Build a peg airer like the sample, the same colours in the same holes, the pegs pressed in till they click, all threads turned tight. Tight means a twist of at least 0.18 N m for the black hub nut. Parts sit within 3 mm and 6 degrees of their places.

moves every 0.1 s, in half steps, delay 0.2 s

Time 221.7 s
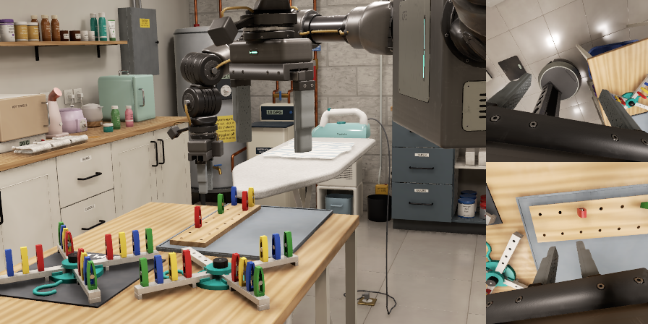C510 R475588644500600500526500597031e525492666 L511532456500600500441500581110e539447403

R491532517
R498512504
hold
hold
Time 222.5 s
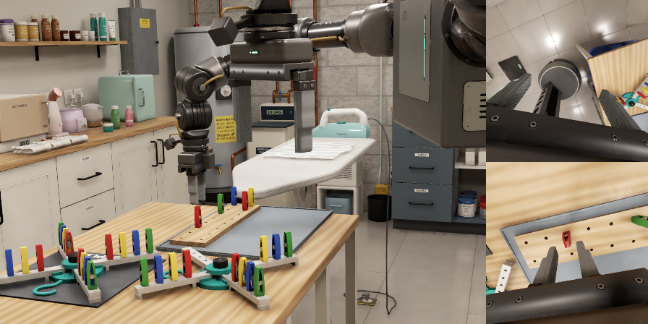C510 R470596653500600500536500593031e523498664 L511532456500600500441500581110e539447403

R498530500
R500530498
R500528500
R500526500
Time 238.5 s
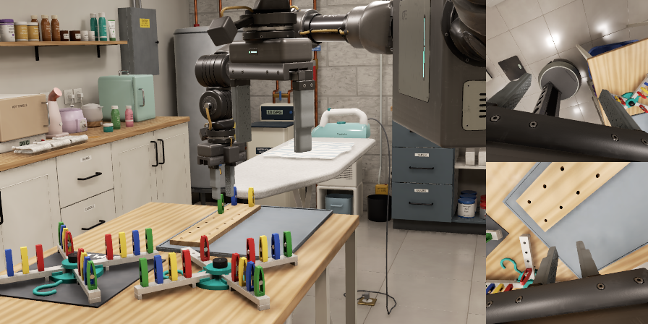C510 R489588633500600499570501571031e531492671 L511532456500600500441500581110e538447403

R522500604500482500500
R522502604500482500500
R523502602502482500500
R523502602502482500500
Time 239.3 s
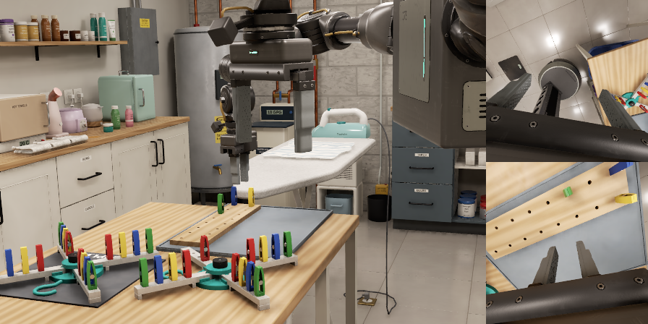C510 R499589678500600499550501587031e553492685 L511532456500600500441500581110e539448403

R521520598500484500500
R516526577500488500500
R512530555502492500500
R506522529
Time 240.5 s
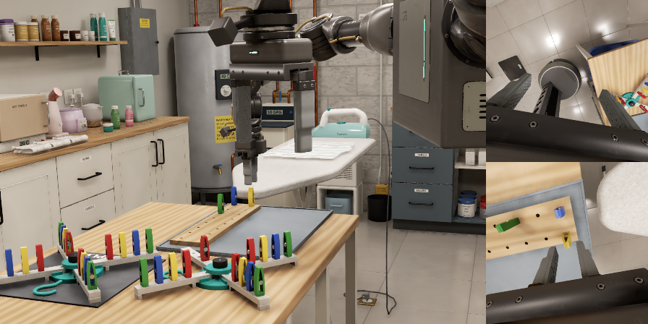C510 R504596704500600500537500593031e555496686 L511532456500600500441500581110e539447403

R498530500
R500532500e498524494
R502530500
R502526500
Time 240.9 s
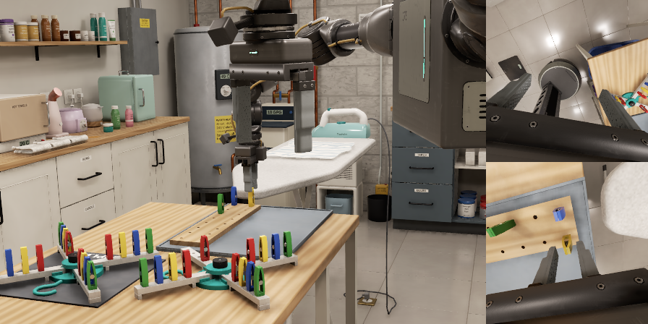C510 R504603704500600500537500593031e553501684 L511532456500600500441500581110e539447403

R500520500
hold
R500502500
hold
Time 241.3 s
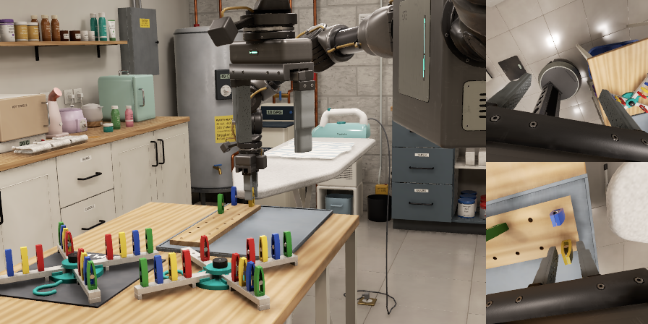C510 R504608704500600500537500593031e552503684 L511532456500600500441500581110e539447403

R500500500500500500469
hold
hold
hold
hold
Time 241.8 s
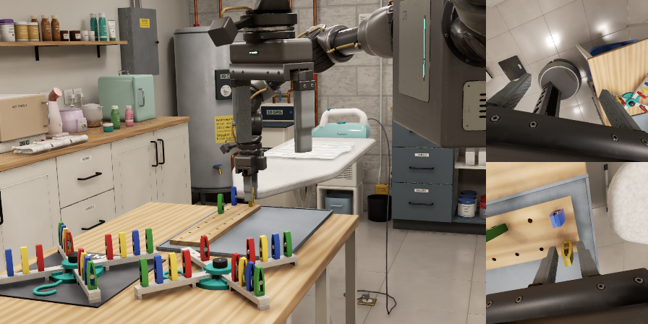C510 R504608704500600500537500593027e551504684 L511532456500600500441500581110e539447403

hold
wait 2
R502476500
R500454494
R491452463500504500500
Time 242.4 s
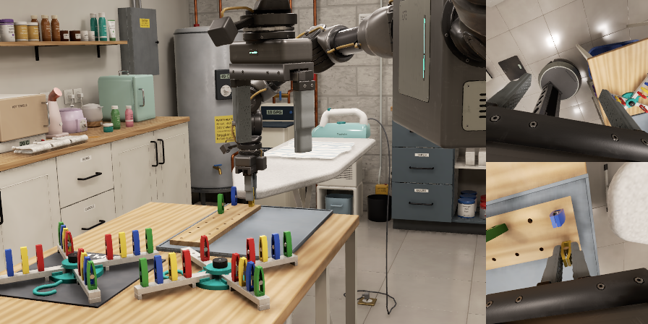C510 R504608704500600500537500593015e552503684 L511532456500600500441500581110e539447403

R481464430500510500500
R476478410500514500500
R473486400498518500500
R471494398498518500500
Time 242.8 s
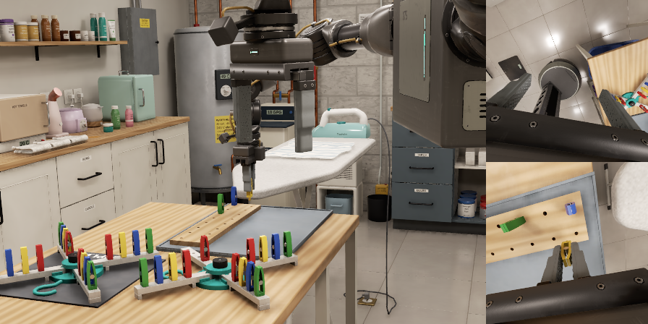C510 R502599694500600500541500591015e554499685 L511532456500600500441500581110e538447403

R473496398500518500500
R473496398500520500500e455494479
R473496398498520500500e452498476
R472498396498518500500e446502470
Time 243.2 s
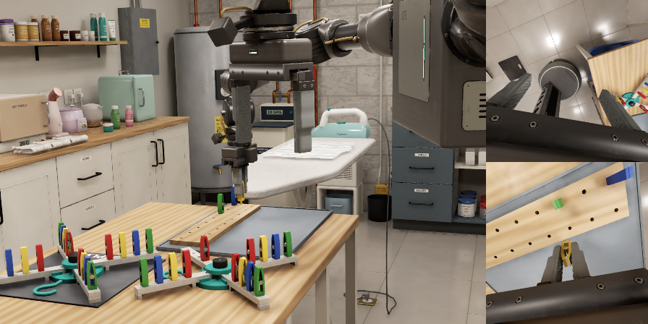C510 R496597673500600501553500585015e548498682 L511532456500600500441500581110e538447403

R475500400500518498500
R473498400500518500500
R473502398500518500500
R471500398498520500500
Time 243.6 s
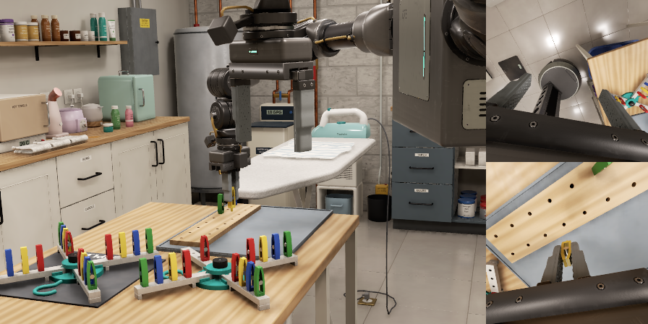C510 R490597651500600500564500576015e536499675 L511532456500600500441500581110e538447403

R473500398498520500500
R473500398500518500500
R473500398500518500500e440504437
R474500396500518500500
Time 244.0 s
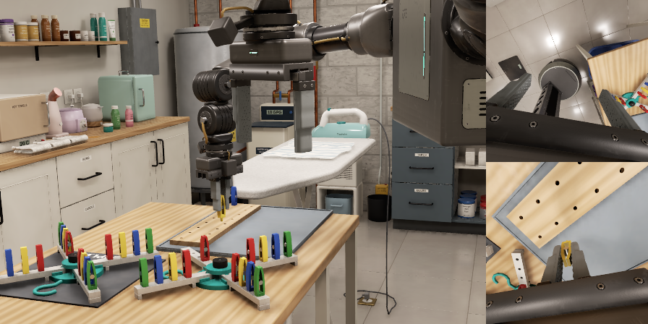C510 R485597629500600500575500567015e524502664 L511532456500600500441500581110e538447403

R473500398500518500500
R473500400500518500500
R475504406500518500500
R481514426500514500500
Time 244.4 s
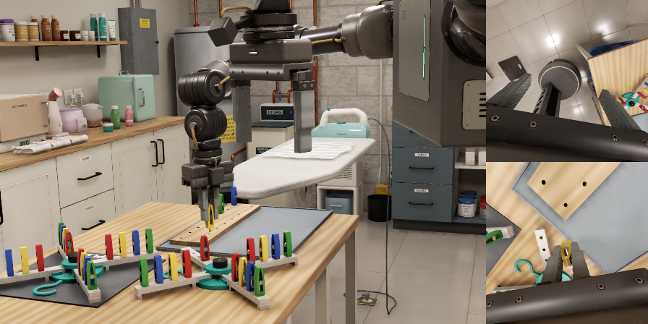C510 R479597610500600500582500557015e514503652 L511532456500600500441500581110e538447403

R488522451500508502500
R494516475498504502500
R498506494
hold
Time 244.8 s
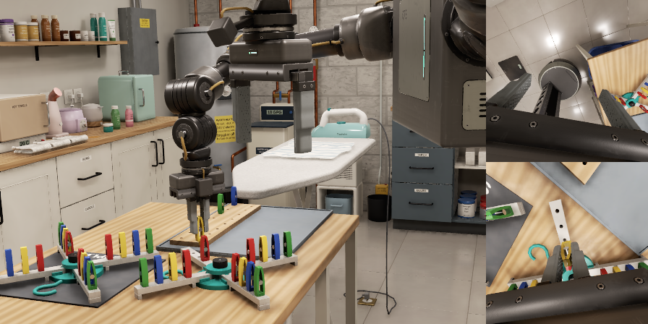C510 R475600593500600500587500549015e507507639 L511532456500600500441500581110e538447403

hold
R498512500
R498524500
R500530500
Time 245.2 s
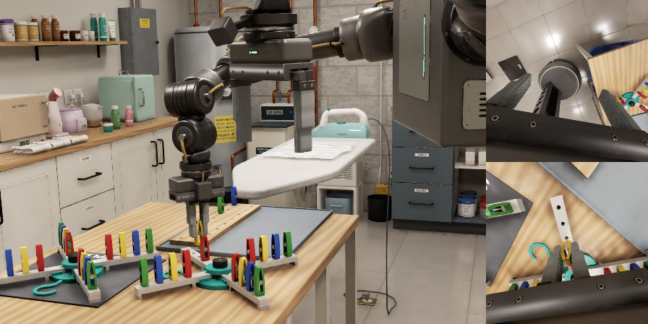C510 R475601593500600499588501548015e507508638 L511532456500600500441500581110e538447403

R500530502
R500530502
R502530502
R502528502
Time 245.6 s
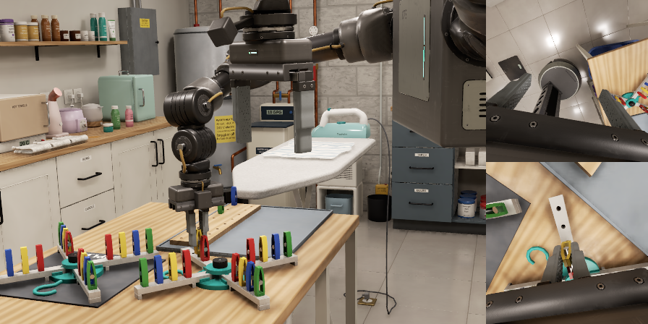C510 R475606592500600499588500548015e507512637 L511532456500600500441500581110e538447403

hold
hold
hold
R502510502
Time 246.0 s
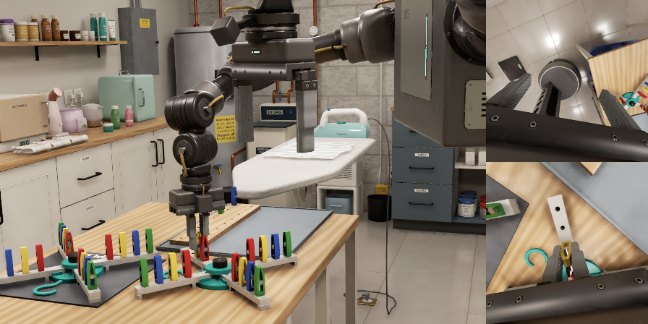C510 R475608592499600500588501548015e507512637 L511532456500600500441500581110e538447403

R502502502502498498513
R502500502e496494496
R502500502500500500500e498494500
Re500496502
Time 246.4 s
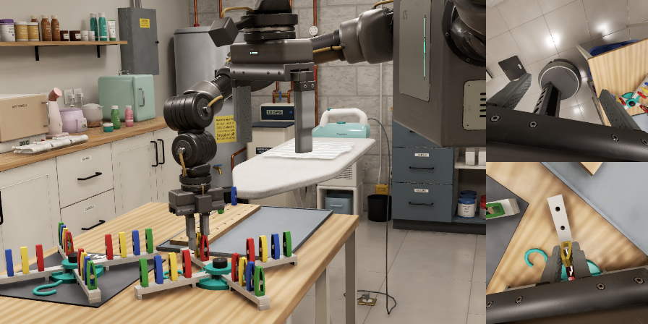C510 R475608593500600500587500549028e506512636 L511532456500600500441500581110e538447403

R502492500
R500472500
R498446502
R501422512500496500500e499438518
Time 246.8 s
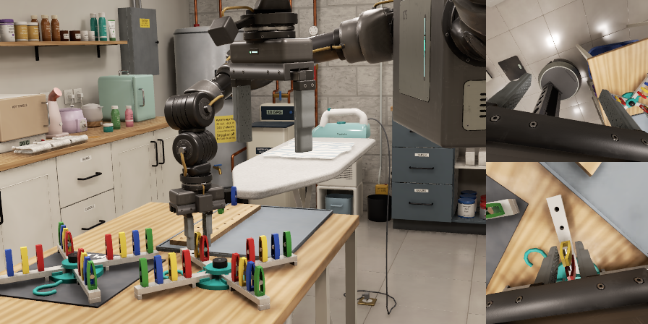C510 R475606593500600500588500548028e506510637 L511532456500600500441500581110e538447403

R506412529500492498503e508420531
R512426559500488498500e520434550
R516454589500484500500e541460571
R516480609500482500500e550480580
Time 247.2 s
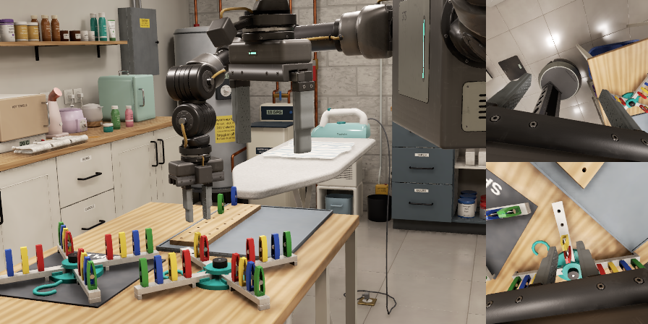C510 R475591597500600500586500552031e507500641 L511532456500600500441500581110e539447403

R516496613500480500500e553486576
R516502613500480498500
R518500614500480500500
R518498614500482500500
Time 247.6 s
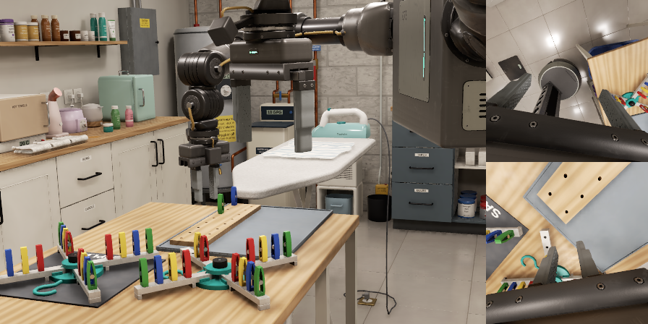C510 R479587620500600500578500563031e517494657 L511532457500600500441500581110e539447403

R518498614500482500500
R518500614502480500500
R516502611502480500500
R516502611500482500500
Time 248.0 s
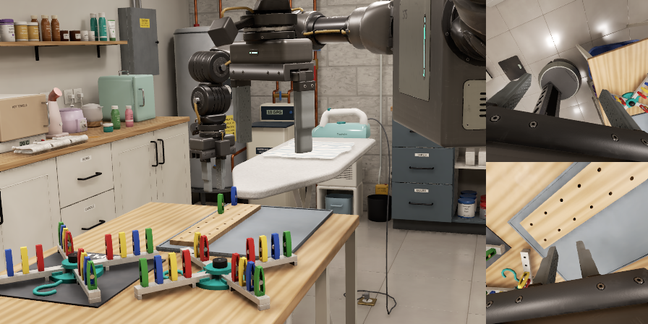C510 R483586647500600500567500575031e532493672 L511532456500600500441500581110e538447403

R516502611500482500500
R518502612502480500500e535496521
R518504614502480500500e527492518
R516508611500480500500
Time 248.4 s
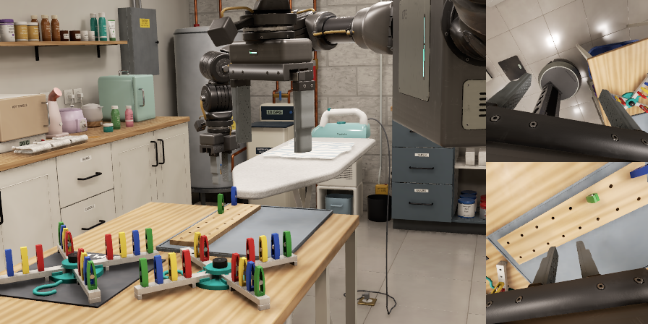C510 R486587671500600500555500583031e541492679 L511532456500600500441500581110e538447403

R516510613500482500500
R516518611502482500500
R514524605502482500500
R512532583502484500500
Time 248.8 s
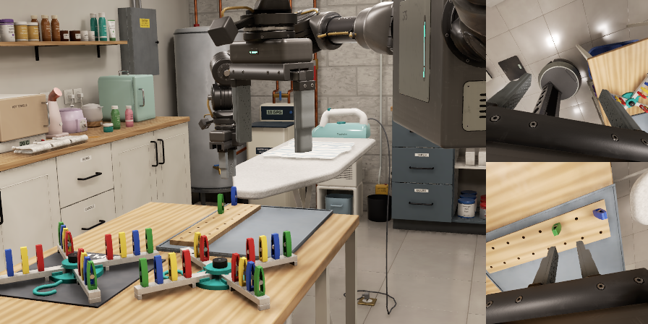C510 R490589695500600499544500590031e543494680 L511532456500600500441500581110e539447403

R510538559502490500500
R504528530
R501510510
hold
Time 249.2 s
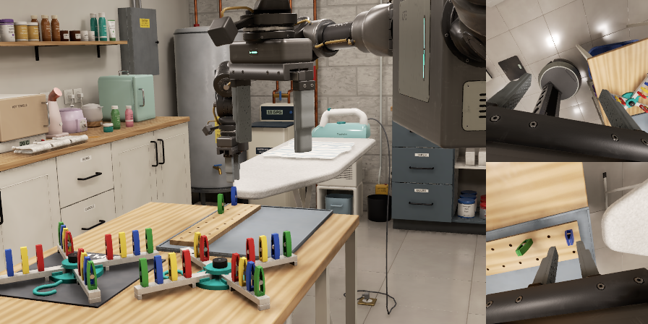C510 R492596709501600500536500593031e539500677 L511532456500600500441500581110e539447403

hold
hold
R500512500
R500524500
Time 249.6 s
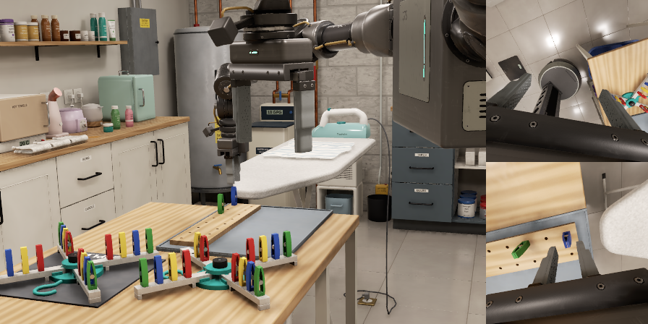C510 R492596709500600500536500593031e539500677 L511532456500600500441500581110e539447403

R500530498
R500530498
R500532500
R500530500
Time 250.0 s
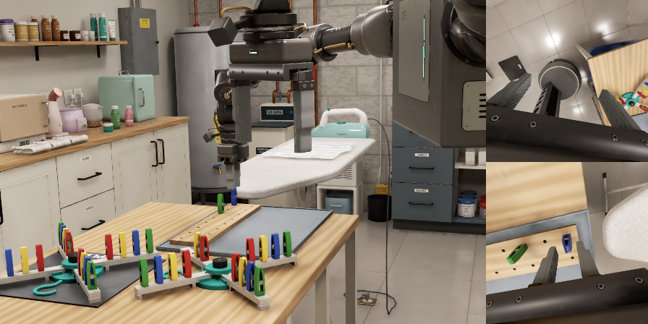C510 R492602709500600500537500593031e538504676 L511532456500600500441500581110e539447403

R500526500
R500520500
R500510500
hold
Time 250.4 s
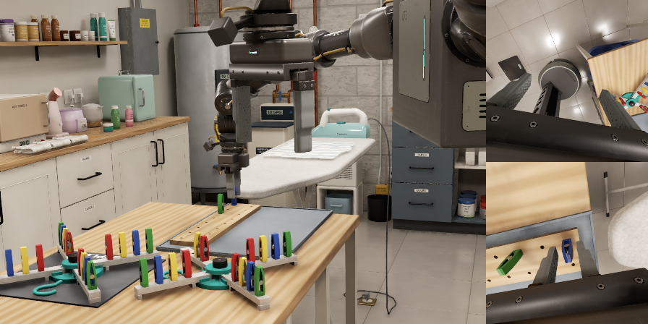C510 R492608709500600500537500593031e536508674 L511532456500600500441500581110e539447403

hold
R500500500500500502469
hold
hold
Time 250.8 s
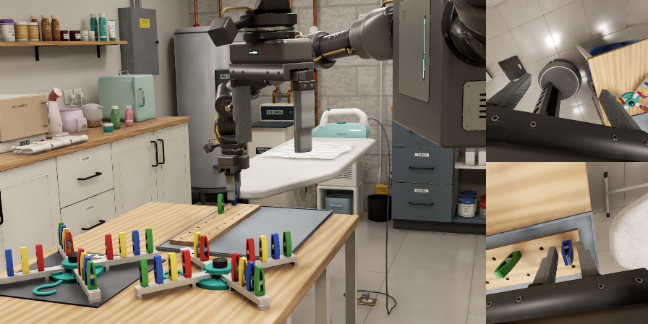C510 R492608709500600500536500593031e536508674 L511532456500600500441500581110e539447403

hold
hold
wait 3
R502476500
R500450496
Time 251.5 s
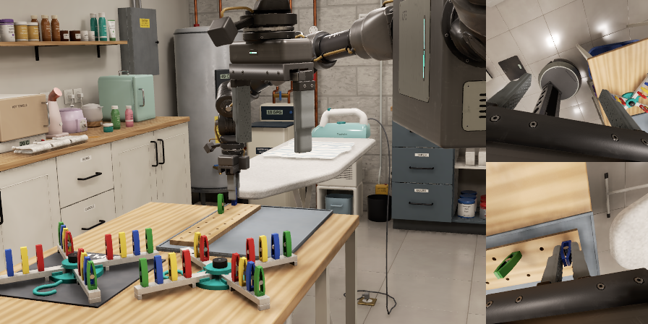C510 R492608709500600500536500593015e537508674 L511532456500600500441500581110e539447403

R497432480500504500500
R493428457500506498500
R485442429498512498500
R483462406498518500500
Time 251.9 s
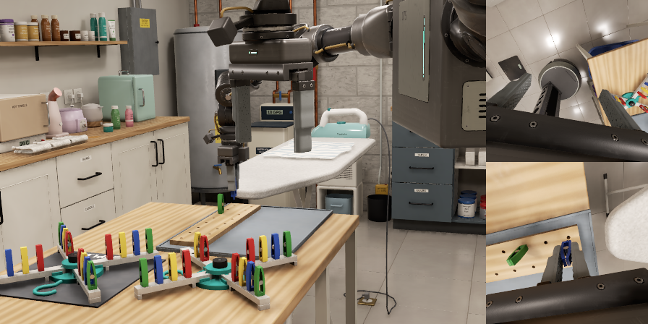C510 R491597706499600500538500592015e541498679 L511532456500600500441500581110e538447403

R480480396500520500500
R480492394500520500500
R480498390498520498500
R480500392498518500500
